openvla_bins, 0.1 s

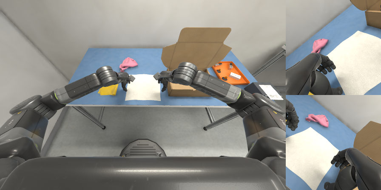R 114 -57 582, -10 56 82, -14 -83 54, 50, tips 15 14 125, 21 79 125, 4 79 125, -13 80 122, -28 82 109. L -103 -60 623, 10 54 84, -15 84 -52, 50, tips 15 -14 124, 21 -79 125, 4 -79 126, -13 -80 122, -28 -82 109. Base. Head 0 54. Camera 1374, 0 -55 -83

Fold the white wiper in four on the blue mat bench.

126 128 136 128 128 128 133 128 128 128 128 128 128 128 128 128 128 128 128 128 128 128 129 130 133 128 128 128 133 128 128 128 128 128 128 128 128 128 128 128 128 128 128 128 128 128 128 128 128
